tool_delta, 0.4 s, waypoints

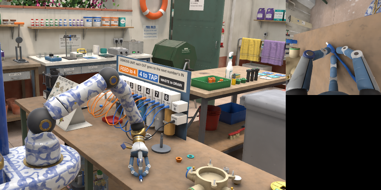R 13 722 1287, 7 64 -76, -5 77 64, 18, tips 0 -17 147, 15 8 146, -14 9 146. Base. Camera 741, 1 26 97, 100 -4 0

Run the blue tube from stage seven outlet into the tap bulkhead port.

R500505506500500500488t500508500i494497500m505496500 B500500500
